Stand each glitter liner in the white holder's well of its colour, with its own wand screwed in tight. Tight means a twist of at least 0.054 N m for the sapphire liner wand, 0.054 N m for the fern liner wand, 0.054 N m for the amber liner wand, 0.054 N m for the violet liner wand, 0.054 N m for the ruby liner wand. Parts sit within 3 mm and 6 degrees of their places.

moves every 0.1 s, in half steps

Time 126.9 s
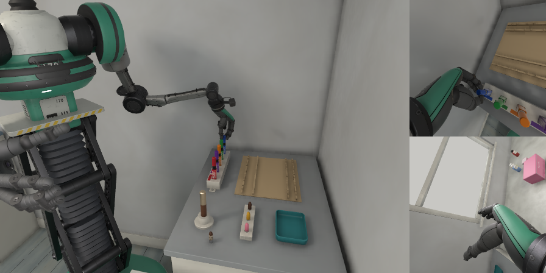C525 R445543334597482515520531407096t515488623i521606624m504606625r487607622l472604602e344583409 L519623519479597484423474441010t515465624i524439625m506441625r490460565l479461559e426577521

L502498498502600500500t501485495i499508497m499507497
L499500496500614500500t501485495i499509497m500507497r500500497l501500497
L499500496500616500500t501484494i498510496m500508496r500500497l501500498
L497500494498616502500t501483494i498511497l500500498
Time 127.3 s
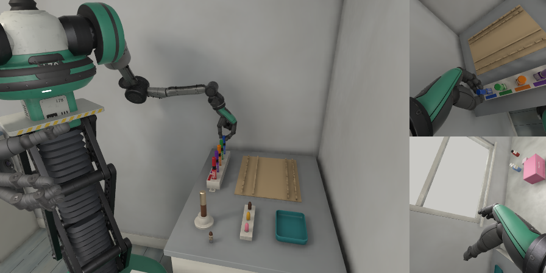C525 R445543334597482515520531407096t515488623i521606624m504606625r487607622l472604602e344583409 L519623519474596505404473511008t515464624i524439625m506442624r491460561l480461555e425570534

L497498494498616502500t501484494m500506497r500500497l500500498
L497498496498616500500i498510497l500500498
L496498499498616500500t501485495m500505498r500500497l500499498
L496500499498618500500t501487496i498508497m500504498l500499498
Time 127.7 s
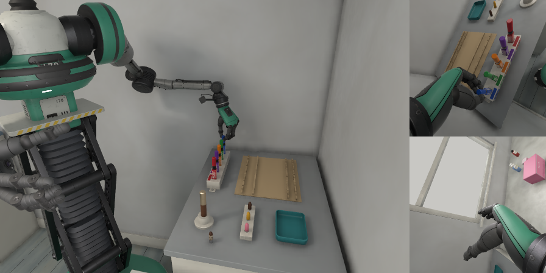C525 R445543334597482515520531407096t515488623i521606624m504606625r487607622l472604602e344583409 L519623519484596523442472576008t517464624i524439626m506443624r491460558l479460553e432561542

L494500499500618502500t500488496m500503499r499499498
L494500499500616502500t498490496i498508497m500502499l500499499
L496498501498590502500t496491497m500501500l500499499
L498498500498548500500t495491497i499508498m500499500r500499499
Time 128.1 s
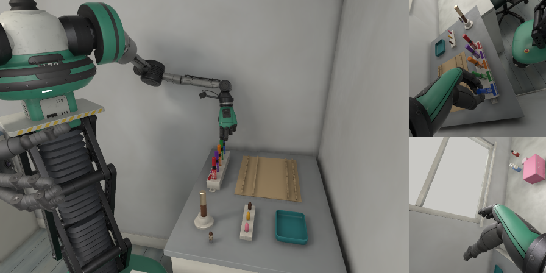C525 R445543334597482515519531407096t515488623i521606624m504606625r487607622l472604602e344583409 L519623519502596528504472596007t519464624i523438626m506445624r490459557l478459552e442555545

Li499511497r500498499l500499499
Lt494489496
Lt496490496
Lt499493497i499508497
Lt501498499i499503499
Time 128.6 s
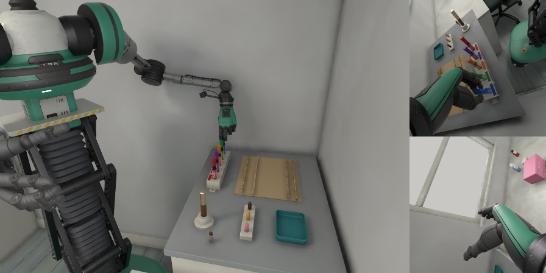C525 R445543334597482515520531407096t515488623i521606624m504606625r487607622l472604602e344583409 L518623519503596528507472596007t514463623i524438626m506444624r490458556l478458551e443554545

L500500502500496502500t502501500i500499500
L500500502500464502500t501501500i500498500m500498500
L502498500500426500500t501502500i500498500m500497500
L502498500500404498500t500502500i500498500m500497500
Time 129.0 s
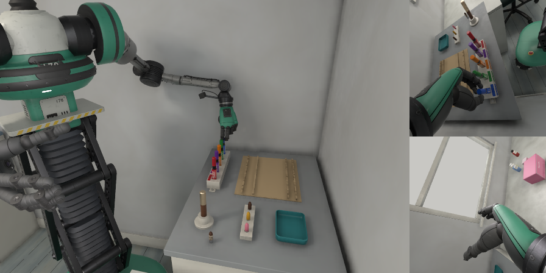C525 R445543334597482515520531407096t515488623i521606624m504606625r487607622l472604602e344583409 L518623519495596528483472595011t515466623i524436626m506443623r490458556l478458551e440556544

L502498500500400498500t500504500i500496500m500496500
L502500502500400500500i500498500m500495501r500501502l500501501e453534484
L502500502500406500500t500504501i499500500m500495501r500503503l500500503
L502500500500438500500r500502506l500501504
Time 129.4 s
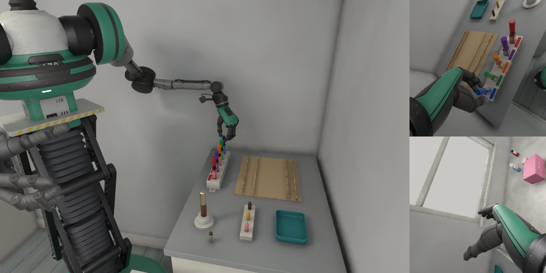C525 R445543334597482515520531407096t515488623i521606624m504606625r487607622l472604602e344583409 L518623519480596518427473563019t515469624i524433626m506437624r490459558l478459552e431562542

Lm500498501l501502506
Lt500501500r500500503
Lm500499501r500500502l500500503
Lr500500502l500500502
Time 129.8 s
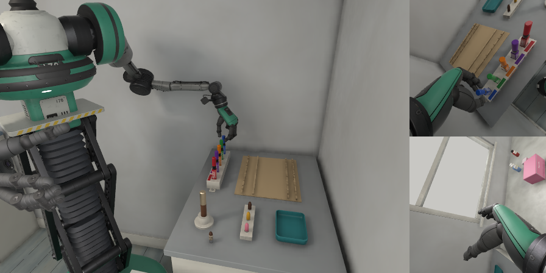C525 R445543334597482515520531407096t515488623i521606624m504606625r487607622l472604602e344583409 L518623519478596516420473554022t515471624i523434626m506435625r490460563l478461558e430563541

Lt500495500i500506500m500505500r500500503l500500502
L500498500500502500500r500500503
L500498500500504500500i500506500m500506500
L500500500t500499500i500502500m500501500
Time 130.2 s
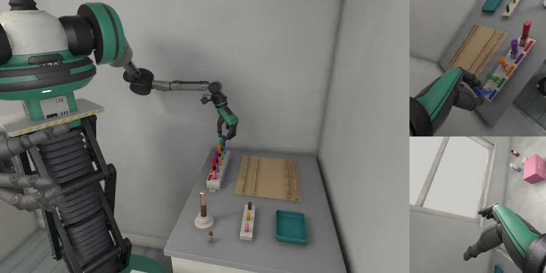C525 R445543334597482515520531407096t515488623i521606624m504606625r487607622l472604602e344583409 L518623519478596516421473555013t515468624i524440626m506440626r490460566l478461560e430563541

L500500500500520500500t501490497i499506498m500504498r500499499l501500499
L500500498500548500500t502481493i499509496m500508496r500500497l501500497
L498500498500580500500t502480493i498510496m500509496
L496500499500604500500t501482494r500500497
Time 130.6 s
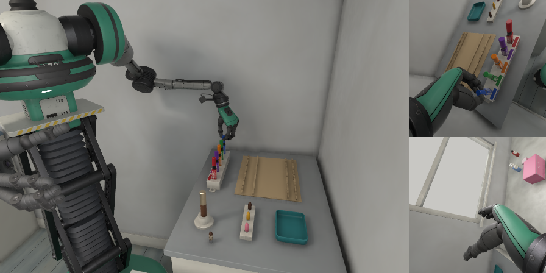C525 R445543334597482515520531407096t515488623i521606624m504606625r487607622l472604602e344583409 L519623518484596522441473576009t517465624i524441625m506441625r490460564l479460557e434560543

L494500501500612502500i498511496r500500497l501500498
L496500501500602502500t496484494l501500498
L496498501500574500500t493486495i499510497m500505498r500500497l500500498
L496498501500538500500t490489495m500502498r500500497l500500498
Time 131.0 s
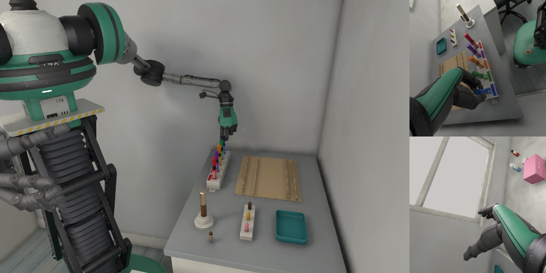C525 R445543334597482515519531407096t515488623i521606624m504606625r487607622l472604602e344583409 L519623519502596528502472596006t522463623i524439626m506445624r490460561l479460555e443555545

Lt489490496i499509497m500500499l500500498
Lt490492497r500499497l500499498
Li498509497m501500500l500499498
Lt497494498i498508498r500499499
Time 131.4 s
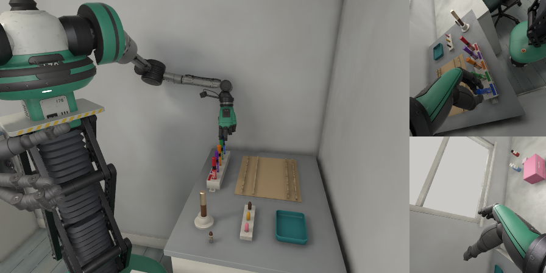C525 R445543334597482515520531407096t515488623i521606624m504606625r487607622l472604602e344583409 L518623519503596528507472596006t512463623i525439626m505445623r490459557l479460552e443554545

Lt504498499i499503499m500499500r500501501l500501500
L500498500500502500500t507501500i500499500l500501501
Lt506502500i500499500m499498500
L500498500500498500500t504502500i500498500m500497500
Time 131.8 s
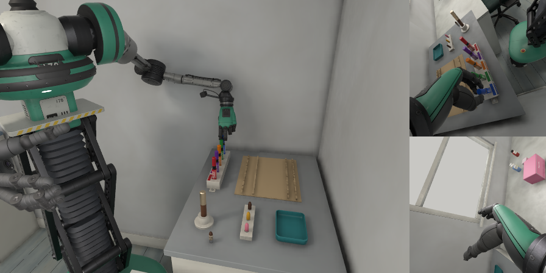C525 R445543334597482515520531407096t515488623i521606624m504606625r487607622l472604602e344583409 L518623519503596528508472596010t516465623i525437626m505444623r491460558l478460553e443554545

L500494500500488500500t502502500i500498500m500497500
L500488500500474500500t500505501i499495500m500493501r500500502l501500501
L502478500500444500500t499506501m500493502l500500503
L504470499498414500500t498505501i499498500m501494502r500499505
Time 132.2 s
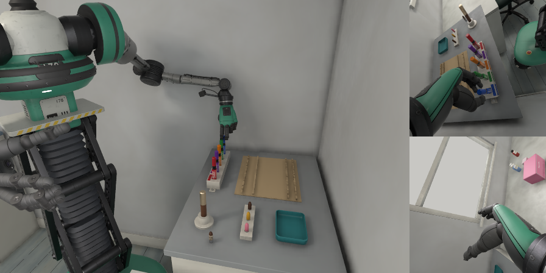C525 R445543334597482515520531407096t515488623i521606624m504606625r487607622l472604602e344583409 L518621519497596528489472595020t517470624i525433626m505437624r491461560l479460554e441555545

L502468498498396498500m501496501
L501470496500390498500t498502500r500500503l500500502
L498476486500386500500r500500502
L498482474500384500500r500500502e458542469
